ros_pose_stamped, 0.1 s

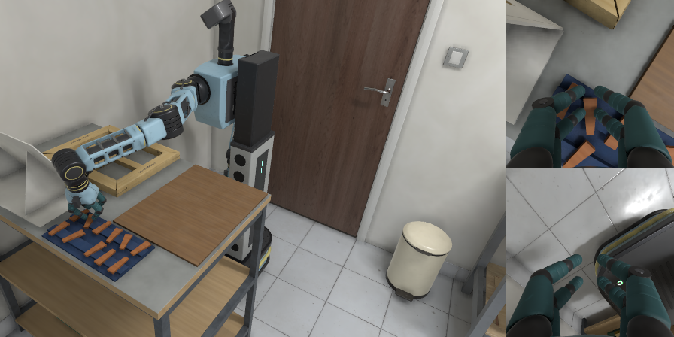R 149 -281 373, 0 0 -100, -83 56 0, 20, tips 19 -18 131, 19 18 131, -19 18 131, -19 -18 131. L 63 717 886, 15 -27 -95, -86 -50 0, 11, tips 19 13 131, 19 -14 131, -19 -14 131, -19 14 131. Base. Camera -755 1266 1634, 38 -76 -53, -87 -49 8
right_pose: {position: {x: 0.1491, y: -0.2806, z: 0.3732}, orientation: {x: 0.469, y: -0.883, z: -0.001, w: 0.001}}
right_gripper: {position: 0.0197}
right_thumb: {thumb_x: 0.0186, thumb_y: -0.0179, thumb_z: 0.1313}
right_index: {index_x: 0.0186, index_y: 0.0180, index_z: 0.1313}
right_middle: {middle_x: -0.0186, middle_y: 0.0180, middle_z: 0.1313}
right_ring: {ring_x: -0.0186, ring_y: -0.0180, ring_z: 0.1313}
left_pose: {position: {x: 0.0627, y: 0.7171, z: 0.8864}, orientation: {x: 0.857, y: -0.492, z: 0.135, w: 0.078}}
left_gripper: {position: 0.0112}
left_thumb: {thumb_x: 0.0186, thumb_y: 0.0135, thumb_z: 0.1310}
left_index: {index_x: 0.0186, index_y: -0.0139, index_z: 0.1311}
left_middle: {middle_x: -0.0186, middle_y: -0.0136, middle_z: 0.1312}
left_ring: {ring_x: -0.0186, ring_y: 0.0135, ring_z: 0.1308}
base: {forward: 0.0000, left: 0.0000, turn_left: 0.000}

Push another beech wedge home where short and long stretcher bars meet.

right_pose: {position: {x: 0.1491, y: -0.2808, z: 0.3732}, orientation: {x: 0.469, y: -0.883, z: -0.001, w: 0.001}}
right_gripper: {position: 0.0198}
right_thumb: {thumb_x: 0.0186, thumb_y: -0.0180, thumb_z: 0.1313}
right_index: {index_x: 0.0186, index_y: 0.0180, index_z: 0.1315}
right_middle: {middle_x: -0.0186, middle_y: 0.0180, middle_z: 0.1315}
right_ring: {ring_x: -0.0186, ring_y: -0.0180, ring_z: 0.1315}
left_pose: {position: {x: 0.0601, y: 0.7161, z: 0.8856}, orientation: {x: 0.830, y: -0.536, z: 0.130, w: 0.085}}
left_gripper: {position: 0.0111}
left_thumb: {thumb_x: 0.0186, thumb_y: 0.0134, thumb_z: 0.1311}
left_index: {index_x: 0.0186, index_y: -0.0143, index_z: 0.1310}
left_middle: {middle_x: -0.0186, middle_y: -0.0137, middle_z: 0.1308}
left_ring: {ring_x: -0.0186, ring_y: 0.0143, ring_z: 0.1317}
base: {forward: -0.0001, left: 0.0002, turn_left: 0.000}
